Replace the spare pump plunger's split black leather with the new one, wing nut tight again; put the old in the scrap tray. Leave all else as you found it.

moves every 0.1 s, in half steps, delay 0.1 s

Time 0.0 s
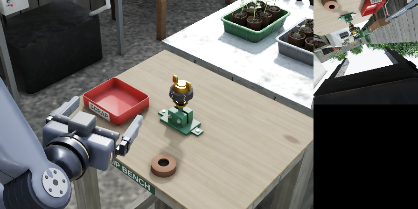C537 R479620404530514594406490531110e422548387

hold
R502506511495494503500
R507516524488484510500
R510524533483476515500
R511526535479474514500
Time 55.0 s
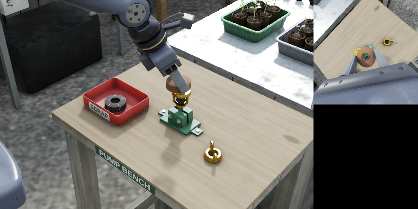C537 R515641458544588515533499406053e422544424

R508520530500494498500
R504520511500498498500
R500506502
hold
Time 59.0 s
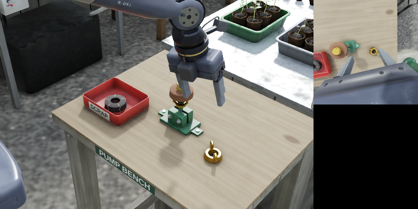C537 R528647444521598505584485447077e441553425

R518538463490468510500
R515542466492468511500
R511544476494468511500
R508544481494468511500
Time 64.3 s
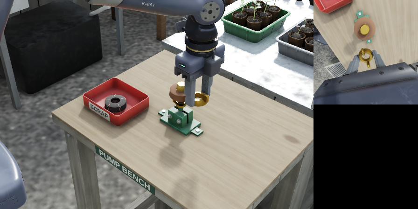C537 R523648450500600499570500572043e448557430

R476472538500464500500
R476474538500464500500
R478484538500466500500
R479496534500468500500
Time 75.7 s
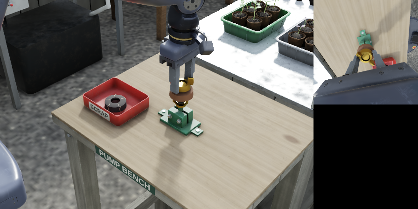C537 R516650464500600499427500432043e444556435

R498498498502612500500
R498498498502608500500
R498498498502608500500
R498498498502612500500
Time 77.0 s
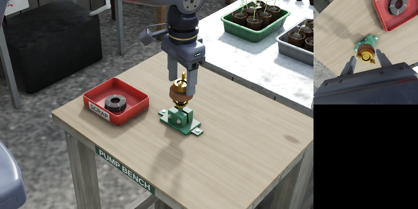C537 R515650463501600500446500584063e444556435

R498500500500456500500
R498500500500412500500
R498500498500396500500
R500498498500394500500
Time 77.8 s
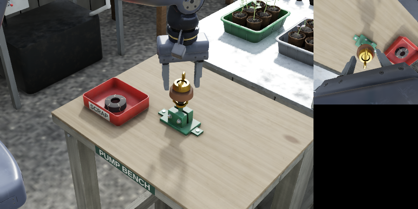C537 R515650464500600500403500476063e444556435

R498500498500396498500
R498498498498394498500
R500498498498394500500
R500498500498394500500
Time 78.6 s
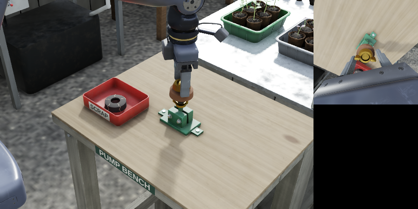C537 R515650464500600500526500403063e444556435

R500498498498394500500
R500498500498394498500
R498498500500394498500
R498498500500394500500
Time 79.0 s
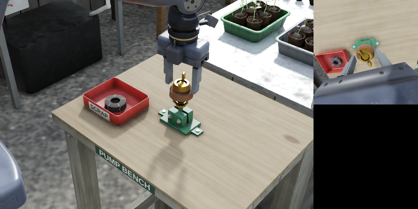C537 R516650464500600500588500452063e444556435

R498500498498392500500
R498500498498400498460
R498498500500438498460
R498498500500476500460
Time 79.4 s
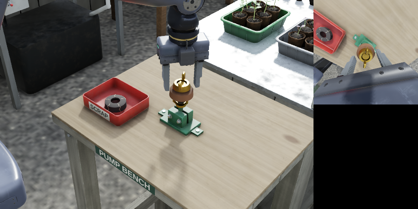C537 R515650463500600500597500524058e444556435

R500500500500494500460
R500500500500500500460
R498500500500502500490
R498500500500502500490
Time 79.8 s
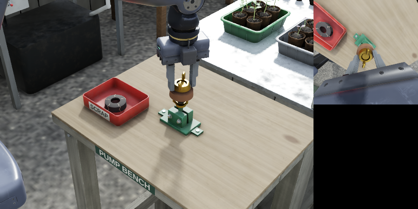C537 R516650464500600500596500530043e444556435

R498500500500500500490
hold
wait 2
R498500500500544500500
R498500500502590500500
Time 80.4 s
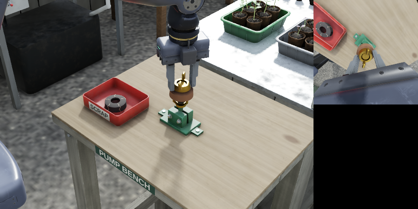C537 R516650464500600500597500525043e444556435

R498500500502606502500
R498500500502606502500
R498500500502604502500
R498500498502604502500
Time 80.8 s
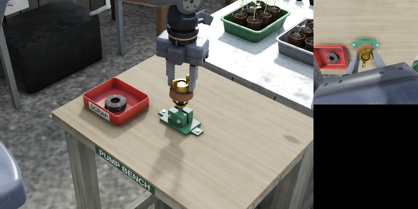C537 R515650464501600500590499457043e444556435

R500500498504606503500
R500500498504606501500
R500498498502608500500
R500498498502606500500
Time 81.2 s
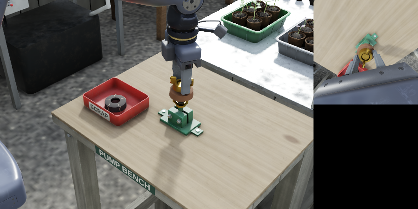C537 R515650464500600500523500403043e444556435

R500498498502606500500
R500498498504606501500
R501498496504608501500
R501498496502606500500
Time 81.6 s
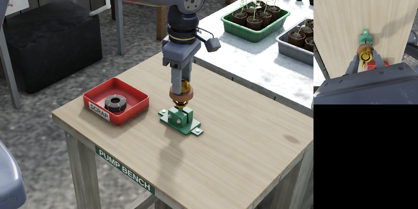C537 R515650464500600499454499411043e444557435

R501498496502606498500
R499498496500606498500
R499498496500606500500
R499498496500606500500
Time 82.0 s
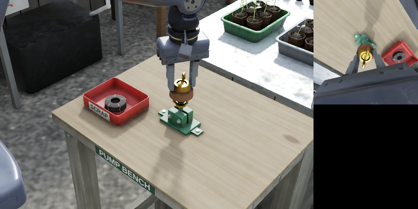C537 R515650464500600500404500472043e445557435

R499498496500608500500
R499498496500606500500
R499498496502606500500
R497498495502600502520
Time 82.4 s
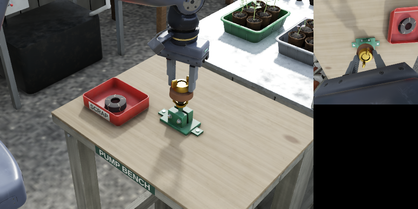C537 R516650464500600500413500549043e444556435

R497498495500562502500
hold
hold
hold
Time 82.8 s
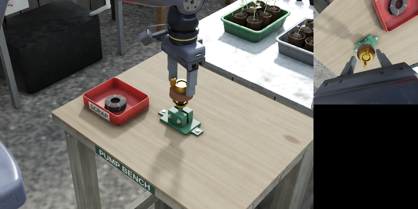C537 R515650463500600500446500584063e444556435

hold
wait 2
R500500500500454500500
R500500500500408498500
R498498500500392498500
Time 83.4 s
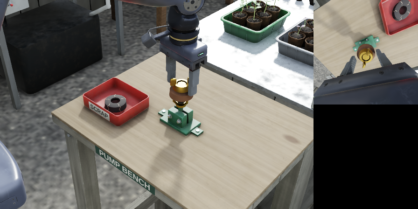C537 R516650464500600500427500569063e444557435

R498496498500390500500
R498498498498390500500
R498500498498390498500
R498500500500392498500
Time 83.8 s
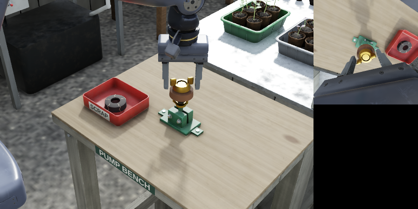C537 R515650463500600500400500503063e444556435

R498498500500392500500
R500498500498390500500
R500498498498388498500
R498500498500390498500
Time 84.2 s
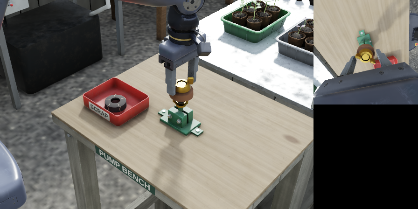C537 R516650464500600500438500422063e444556435

R498500498500390500500
R498498500498392500500
R498498500498392498500
R498498500498390498500
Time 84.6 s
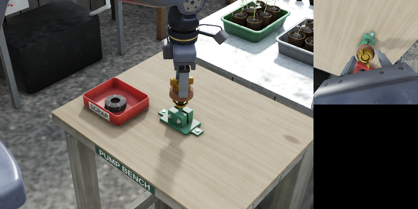C537 R515650464500600500516500401063e444556435

R500500498498390500500
R500500500500390500500
R498498500500392500500
R498498498498392498500
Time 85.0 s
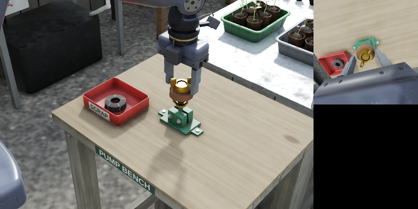C537 R515650464500600501584500445063e445557435

R498498498498390498500
R498498500498390500500
R498498500500390500500
R498500500500390498500
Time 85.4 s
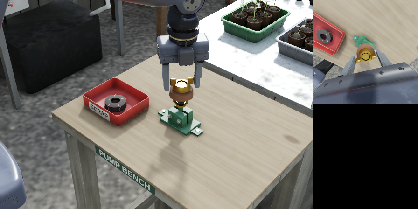C537 R515650464500600500597500525063e444556435

R500500498500392498500
R500498498498392498500
R498498498498390498500
R498498500498390500500
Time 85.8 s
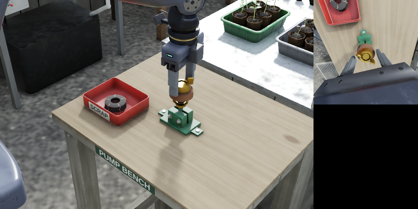C537 R516650463500600500547500588063e444556435

R498500500500400500460
R498500500500436500460
R498498498500476498460
R500498498500494498460
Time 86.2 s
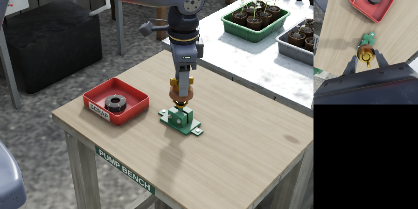C537 R515650464500600500490500600053e444556435

R498498498500500500460
R498498498500500500490
R498498498500500500490
R498498498500500500490
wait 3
R498498498500548500500
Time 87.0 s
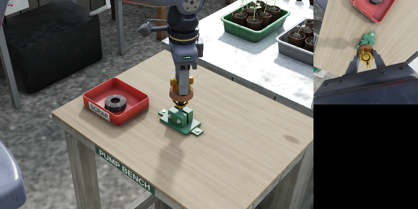C537 R515650464500600500488500599043e444556435

R498498498500594502500
R498498498502608502500
R499498496502610500500
R499498496500610500500
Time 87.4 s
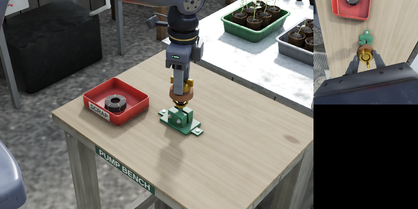C537 R515650464500600500532500595043e444556435

R499498496502610500500
R499498496502610500500
R499498496502612500500
R499498496500610502500
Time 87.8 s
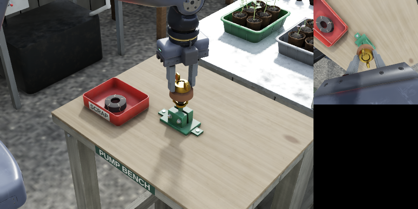C537 R515650464500600501595500531043e444556435

R499498496500610502500
R499498496500610502500
R499498496502610502500
R498498498502612502500
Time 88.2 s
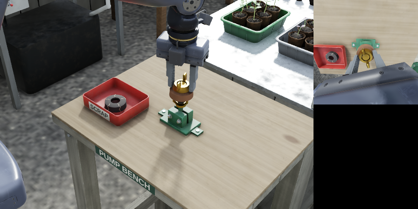C537 R516651464501600500592499460043e444556435

R498498498502612502500
R498498498502612502500
R498498498504612503500
R498498498504610501500
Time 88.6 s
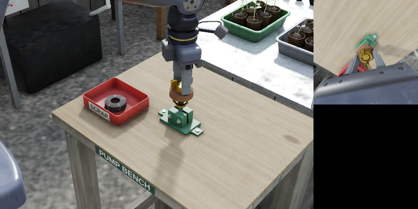C537 R516651464500600499521499402043e444557435

R498498498502608500500
R498498498502610500500
R498498498504612501500
R498498498502610500500
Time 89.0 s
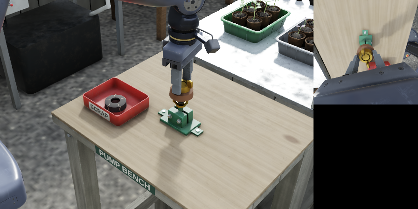C537 R516651464500600499451499413043e445557435

R498498498502610498500
R498498498502610498500
R498498498502610500500
R498498498500610500500
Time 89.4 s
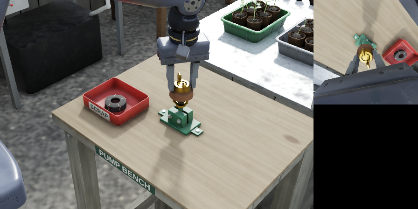C537 R515651464500600500401500488043e445557435

R498498498500610500500
R498498498500610502500
R498498498502604502520
R498498498502564500500
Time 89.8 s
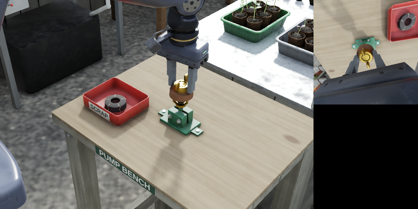C537 R515651464500600500425500566043e444556435

R498498498500522500500
hold
hold
hold
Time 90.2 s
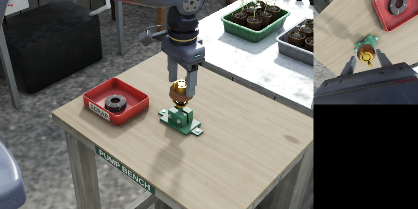C537 R515651463500600500447500585063e444556435

R500500500500454500500
R500500500500408500500
R498498500500392500500
R498498498500392498500
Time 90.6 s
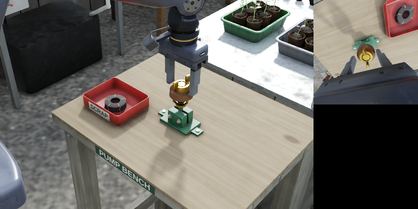C537 R516651464500600500428500569063e445557435

R498498498500390498500
R498498500498390500500
R498498500498390500500
R498500500500392498500
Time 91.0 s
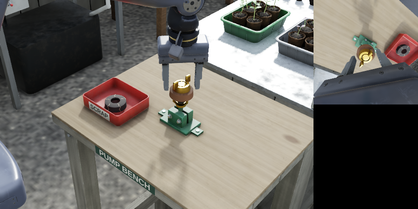C537 R515651464500600500402500483063e444556435

R498500498500390498500
R500498498498390500500
R500498498498392500500
R498498500500390498500
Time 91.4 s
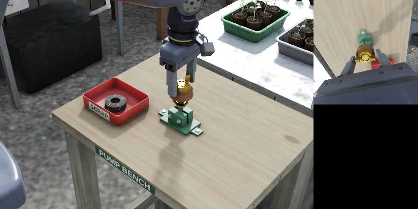C537 R515651463500600500446500416063e445557435

R498498500500392498500
R498498500498390500500
R498500500498388500500
R498500498498390498500
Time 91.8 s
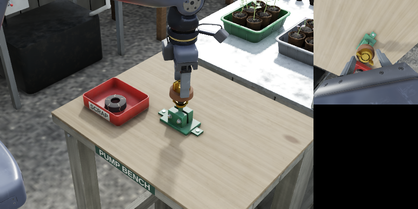C537 R515651464500600500525500403063e444556435

R498498498500392498500
R500498500500392500500
R500500500498392500500
R498500498498390498500
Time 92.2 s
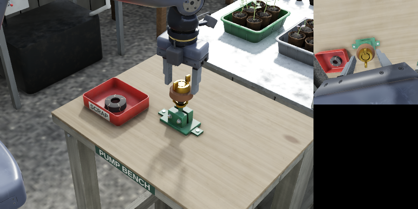C537 R515651464500600501589500454063e445557435

R498498498500390498500
R498498500500392500500
R498498500498392498500
R498498498498390498500
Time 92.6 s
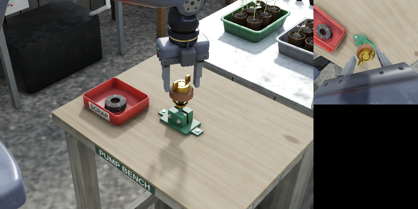C537 R515651464500600500594500535063e445557435

R498498498498390498500
R500500500500390500500
R500500500500390500500
R500500498498400498460
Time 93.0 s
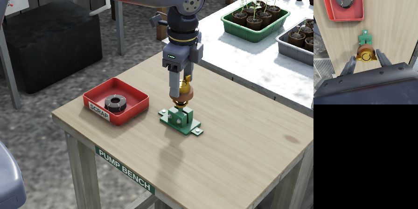C537 R515651464500600500537500593063e445557435

R498498498498436498460
R498498500500474500460
R498498500502494500460
R498498498500500500460
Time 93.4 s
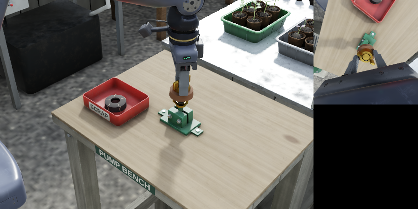C537 R515651463500600500488500599046e445557435

R498498498500500500490
R498498498500500500490
R498498498500500500490
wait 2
R498498498500546500500
R498498498500592500500
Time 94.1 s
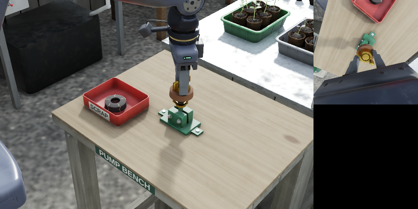C537 R515651464500600500492500600043e444557435

R498498498502606500500
R498498498502608500500
R498498498502606500500
R498498498502606500500
